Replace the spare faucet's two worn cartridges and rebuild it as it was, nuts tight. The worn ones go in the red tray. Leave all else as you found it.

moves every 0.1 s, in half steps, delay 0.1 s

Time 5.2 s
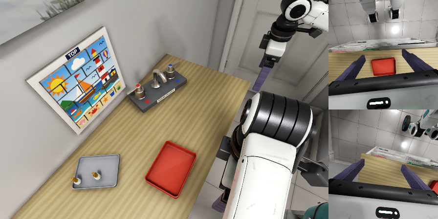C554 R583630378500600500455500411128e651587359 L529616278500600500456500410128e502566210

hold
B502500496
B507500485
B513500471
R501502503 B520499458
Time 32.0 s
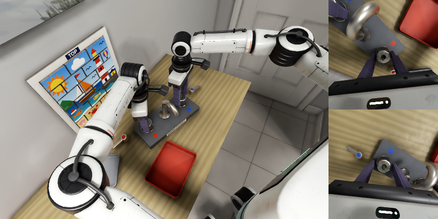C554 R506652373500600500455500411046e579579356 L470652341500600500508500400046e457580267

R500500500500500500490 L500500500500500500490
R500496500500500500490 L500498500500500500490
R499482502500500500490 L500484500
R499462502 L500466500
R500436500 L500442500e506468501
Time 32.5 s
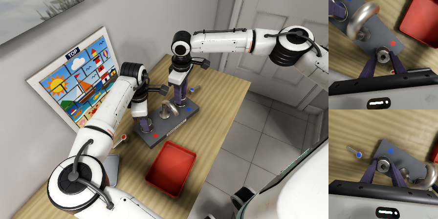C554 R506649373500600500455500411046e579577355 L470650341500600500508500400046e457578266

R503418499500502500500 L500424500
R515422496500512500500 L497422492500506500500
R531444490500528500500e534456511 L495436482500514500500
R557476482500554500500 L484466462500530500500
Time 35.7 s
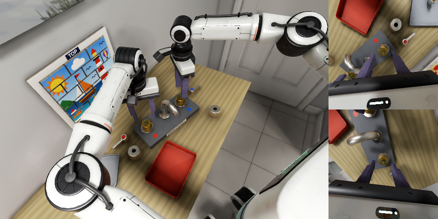C554 R506640373501600499472501596056e577568351 L470640341500600500402500481056e458577267

R500500500 L500500500500500500500
hold
R500502500
R500510500500506500500 L498512499500498500500
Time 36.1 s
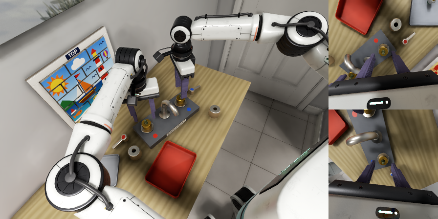C554 R506640373500600500472500596056e578567351 L470640341500600500402500481056e458577267

R500522500500514500500 L498526499500496500500
R498538499500512500500 L500542500500496500500
R498550499 L501550498
R500550500 L500546500
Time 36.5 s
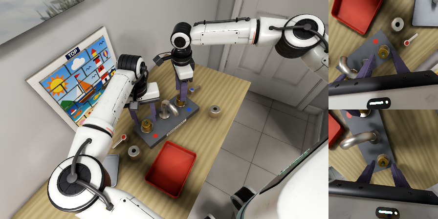C554 R506648373500600500479500598056e577571352 L470648341500600500402500479056e457581267

R500540500502500501460 L498536499500500500460
R501524498502500501460 L500520500500500500460
R500506500500500500460 L500506500500500500460
hold
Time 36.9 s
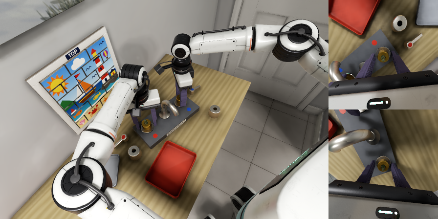C554 R506653373500600500479500598043e577573353 L470653341500600500402500478041e457583267

R500500500500500500460 L500498500500500500460
R500500500500500500490
R500500500500494500490 L500500500500494500500
R500500500500456500490e500498500 L500500500500454500500e503490499
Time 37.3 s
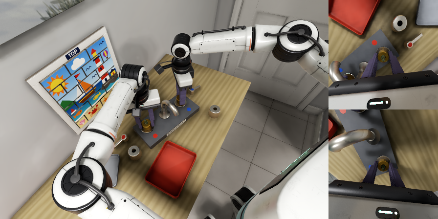C554 R506653372500600500477500597037e577574353 L470653341500600500403500477037e457583267

R500500500499410502500 L500500500500410500500
R500500500499386502500 L500500500500388500500
R500500500500382500500e503508503 L500500500500382500500
R500500500500382500500 L500500500500382500500
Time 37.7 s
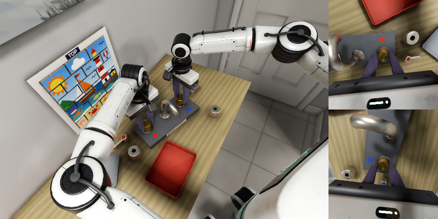C554 R506653373500600500415500553037e578575354 L470653341500600500447500415037e457582267

R500500500500382500500 L500500500500382500500
R500500500499382502500e503506503 L500500500500382500500e499488502
R500500500500384500500 L500500500500382500500
R501500498500384500500 L498500499500382500500
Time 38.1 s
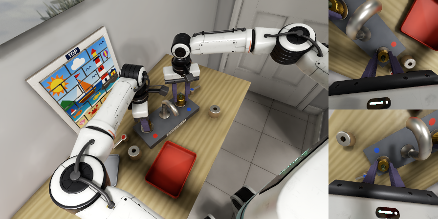C554 R506653373500600500406500467037e578577355 L470653341500600500534500406037e457580267

R501500498500382500500e505506504 L498500499500384500500
R503500499498382499500 L498500499500382500500
R503502499498382499500 L500500500500382500500
R502502501498382499500e500506500 L500500500500382500500
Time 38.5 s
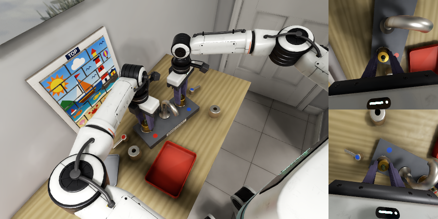C554 R506653372500600500467500406037e579579355 L470653341500600500594500467037e458579267

R502502501498382499500 L500500500500382500500
R502502501498382499500 L500500500500382500500e504486502
R502502501498382499500 L500500500500382500500
R502502501498384499500e502508501 L500500500500382500500
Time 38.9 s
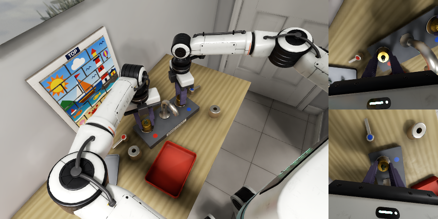C554 R506653372500600500553500415037e579581356 L470653341500600500584500554037e458576267

R502502501500384500500 L500500500500384500500
R502502501500382500500 L500500500500384500500
R501502503500382500500e502502501 L500500500500382500500
R501502503500382500500 L500500500500382500500
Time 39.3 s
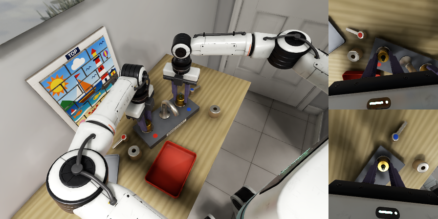C554 R506653372500600500599500488037e579582356 L470653341500600500511500599037e459575268

R501502503500382500500 L500500500500382500500e505484502
R501502503500382500500 L500502500500382500500
R501502503500388500510e502502501 L500502500500388500510
R501502503500428500500 L500502500500428500500
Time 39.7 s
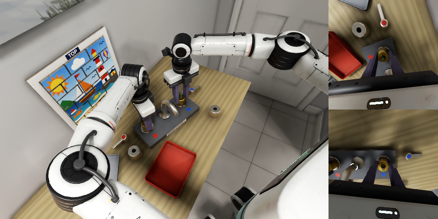C554 R506653372500600500572500569037e579583357 L470653341500600500430500572037e460572268

R499502502500474500500 L500502500500474500500
hold
R499502502500500500500 L500502500500500500500
hold
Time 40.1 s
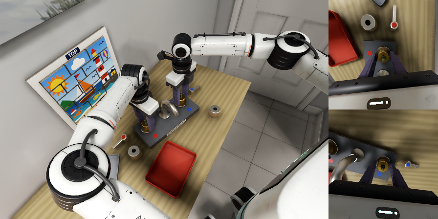C554 R506653373500600500563500577047e579583357 L470654341500600500422500563047e460571268

R501500498500506500500 L500498500500506500500
R500500500500546500500 L500498500500544500500
R500500500500590500500 L500500500500590500500
R498500499500612500500e499492497 L500500500500614500500
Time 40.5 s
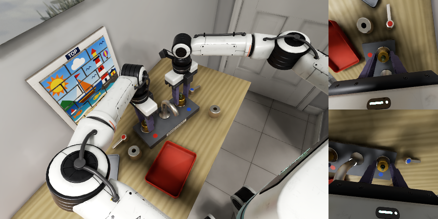C554 R506653373500600500586500551047e579583357 L470653341500600500448500586047e460573268

R500500500500618500500 L500500500500618500500
R500498500500618500500 L500500500500618500500
R500500500500618500500e497494497 L500500500500618500500e496506498
R500500500501618498500 L500502500500618500500
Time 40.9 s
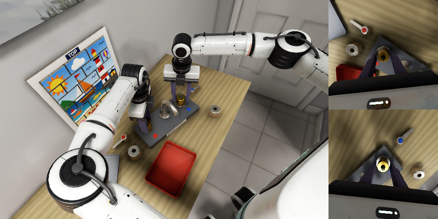C554 R506653373500600500594500465047e579581356 L470653341500600500535500594047e459575268

R500500500500618500500 L500500500500616500500
R500500500500618500500e499490497 L500500500500616500500
R500500500498618499500 L499500502500618500500
R498498499500616500500 L500500500500618500500
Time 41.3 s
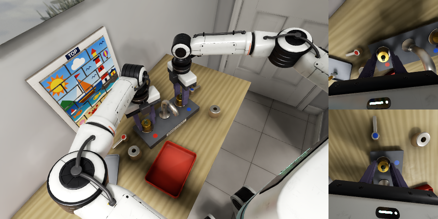C554 R506653373500600500530500405047e579580356 L470653341500600500595500531047e458577267

R501502498500616500500e500494500 L500500500500618500500
R500500500500618500500 L500500500500618500500
R502500501500618500500 L500502500498618499500
R500500500500618500500e499490497 L500500500498618499500e500502500
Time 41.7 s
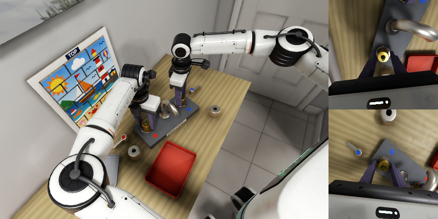C554 R506653372500600500445500417047e579579356 L470653341500600500584500445047e458580267

R500500500500618500500 L500500500500618500500
R500498500500618500500e497492497 L500500500500616500500
R500500500498616499500 L500500500500616500500
R500500500500616500500e498488495 L500500500500618500500
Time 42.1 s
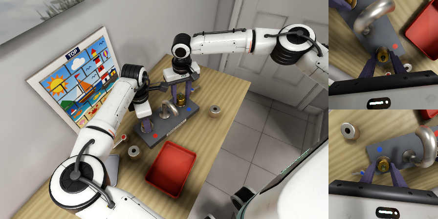C554 R506653373500600500400500491047e578577355 L470653341500600500510500400047e457581267

R500500500500618500500 L500500500500618500500
R500500500500618500500 L500500500500618500500
R500502500500618500500e498488495 L500500500500618500500
R500500500500618500500 L500500500498618499500
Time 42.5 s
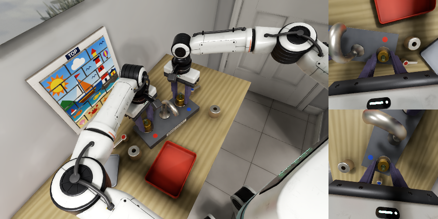C554 R506654373500600500431500572047e578575354 L470653341500600500428500431047e457583267

R500498500500612500460 L500500500500612500460e501498503
R500500500500572500460 L500500500500572500460
R500500500500526500460 L500500500500526500460
hold
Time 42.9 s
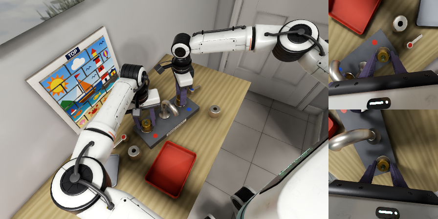C554 R506653372500600500479500598037e577573353 L470653341500600500402500479037e457582267

R500500500500500500490 L500500500500500500490
R500500500500500500490 L500500500500500500490
R500500500500500500490 L500500500500500500490
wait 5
R500500500500450500500 L500500500500450500500
R500500500500400500500e503508503 L500500500499400502500
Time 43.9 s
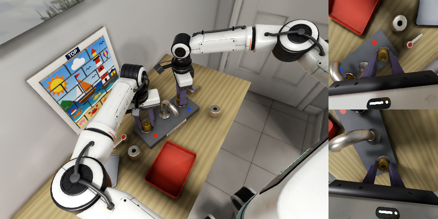C554 R506653372500600500464500593036e578574353 L470653341500600500407500464037e457582267

R500500500500384500500 L500500500499384502500
R500500500500382500500e503508503 L500500500499382502500
R500500500499382502500 L500502500500382500500
R500500500499382502500e505504504 L500502500500382500500
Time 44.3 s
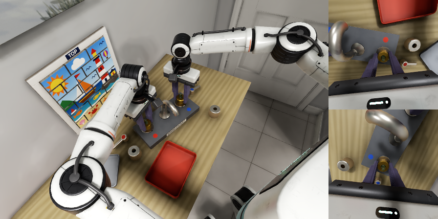C554 R506653373500600500405500531036e578576354 L470653341500600500469500405037e457581267

R500500500499382502500 L500502500498382499500
R500502500499384502500 L500502500498382499500
R500502500499384502500 L500502500498382499500e504486502
R500502500499382502500 L500502500498382499500
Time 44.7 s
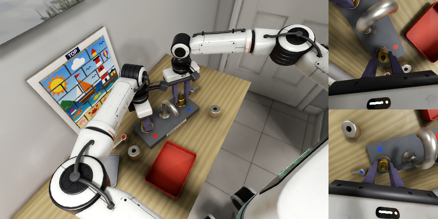C554 R506653373500600500416500445036e578578355 L470653341500600500556500417037e457580267

R502502501497382501500e501504503 L500502500498384499500
R502502501497382501500 L500502500498384499500
R502502501498382499500 L500502500498382499500
R502502501498382499500 L500502500501382498500
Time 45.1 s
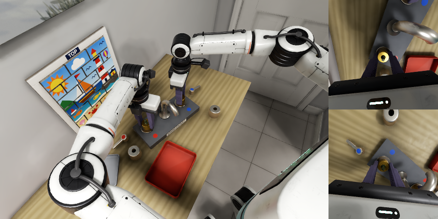C554 R506653372500600500491500400036e579580355 L470653341500600500600500491037e458578267

R502502501498382499500e502504501 L500502500501382498500
R502502501498382499500 L500502500501382498500
R502502501498384499500 L500502500501382498500
R502502501498384499500e500506500 L500502500501382498500e503486499
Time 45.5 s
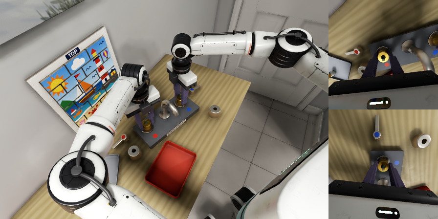C554 R506653372500600500572500431036e579581356 L470653341500600500569500572037e458576268

R502502501498382499500 L500502500501382498500
R502502501498382499500 L500502500501382498500
R501502503500382500500e499504502 L500502500500382500500
R501502503500382500500 L500502500500382500500
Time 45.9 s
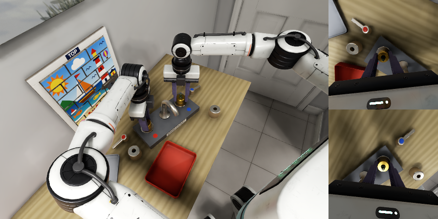C554 R506653372500600500599500513036e579582356 L470653341500600500486500599037e459573268

R501502503501382498500 L500502500500384500500
R501502503500392500511e497506501 L500502500500392500511
R501502503500432500500 L500504500500432500500
L500504500500476500500
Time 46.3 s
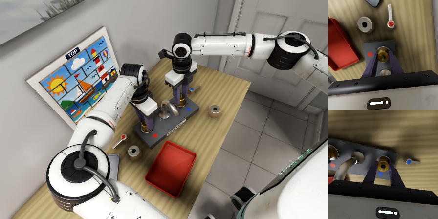C554 R506653373500600500564500576047e579583357 L470653341500600500423500564037e460572268

hold
R499500497500508500500 L500498500502508501500
R499500497500550500500 L500498500502550501500
R498500499500594500500e499492497 L499498502500596500500
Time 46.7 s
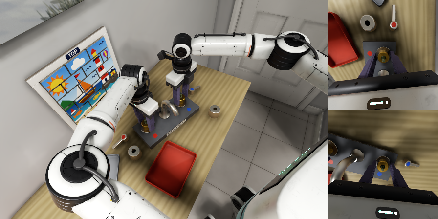C554 R506653373500600500575500566047e580583357 L470653341500600500433500575048e460572268

R500500500500614500500 L500500500500614500500
R500498500500618500500 L500500500500616500500
R500500500500618500500e496496498 L500500500500618500500
R500502500501618498500 L500500500500618500500
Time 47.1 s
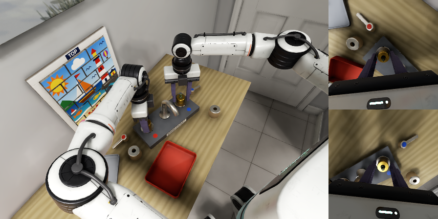C554 R506653373500600500599500484047e579582356 L470653341500600500515500599048e459575267

R500500500500618500500e495492496 L498500499500618500500e496504498
R500500500500616500500 L500500500500618500500
R502498501500616500500 L502500501500618500500
R500500500500618500500e499492497 L500502500500618500500
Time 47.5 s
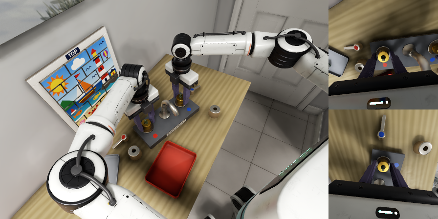C554 R506653372500600500550500413047e579581356 L470653341500600500587500549048e458577267

R500500500500618500500 L498500499500616500500
R498500499500618500500 L500500500501616498500
R500500500498618499500e497494497 L501500503501618498500
R500500500498618499500 L500502500500618500500
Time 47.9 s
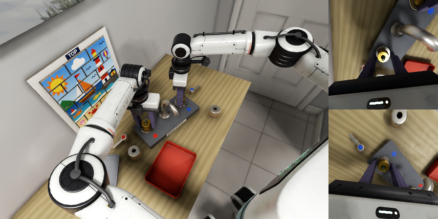C554 R506653373500600500463500407047e579579355 L470653341501600500593499463048e458579267

R500500500500618500500e499488497 L500500500500618500500
R500500500500616500500 L500500500500618500500
R500500500500616500500 L500500500500618500500e500500500
R501502498500618500500 L500500500500618500500
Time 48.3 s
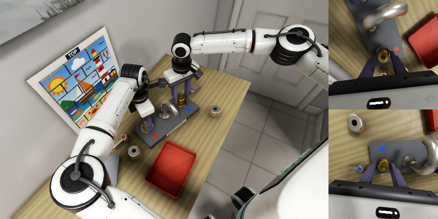C554 R506653373500600500404500471047e579577355 L470653341500600500529500404048e457581267

R500500500500618500500e495488496 L500500500500616500500
R500498500500618500500 L500500500500616500500
R500498500500618500500 L500500500500618500500
R500502500500618500500e496488494 L500500500500618500500
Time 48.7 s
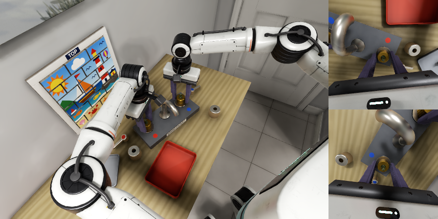C554 R506653372500600500418500557047e578575354 L470653341500600500443500418048e457582267

R499500502500618500500 L500500500500618500500
R500498500500608500460 L500500500500610500460
R500500500500566500460 L500500500500568500460
R500502500500524500460 L500500500500522500460
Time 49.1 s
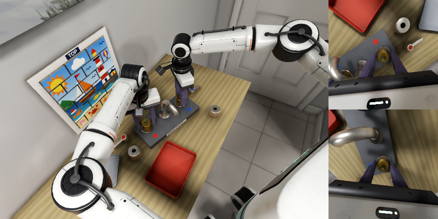C554 R506653373500600500477500597047e578573353 L470653341500600500403500477048e457584267

hold
R500500500500500500464 L500500500500500500460
hold
R500500500500490500500 L500500500500492500500
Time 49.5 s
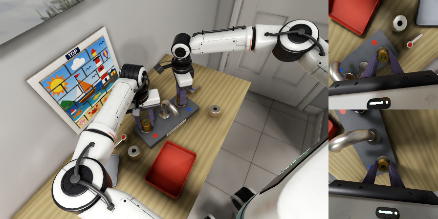C554 R506653372500600500479500598036e578573353 L470653341500600500402500479036e457584267

R500500500500450500500 L500500500500450500500e502488501
R500500500500406500500e501506503 L500500500500406500500
R500500500500386500500 L500500500500386500500
R500500500500382500500e503508503 L500500500500382500500
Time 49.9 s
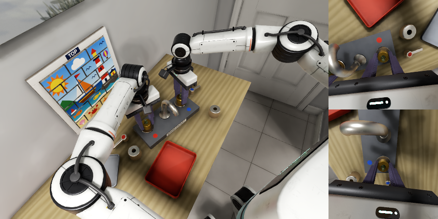C554 R506653372500600500428500569036e578575354 L470653341500600500431500427036e457582267

R500500500500382500500 L500500500500382500500
R500500500500382500500 L500500500500384500500
R500500500500384500500e503508503 L500500500500382500500
R500500500500384500500 L500500500500382500500
